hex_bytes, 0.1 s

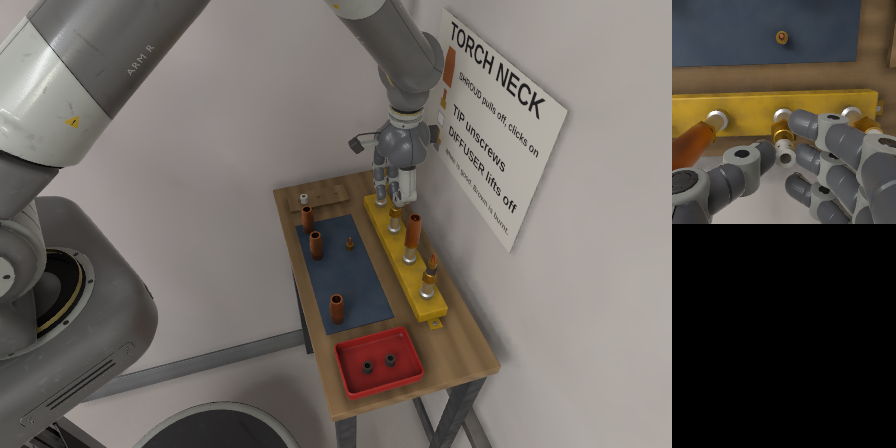R 108 605 656, -1 100 0, -18 0 98, 13, tips 0 -18 175, 30 12 177, 0 18 179, -30 13 177. Base. Camera 1611, -2 73 69, 100 3 0

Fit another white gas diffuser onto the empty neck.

7FD80283E800800800FFF800800800800800800800800800800800800800800800
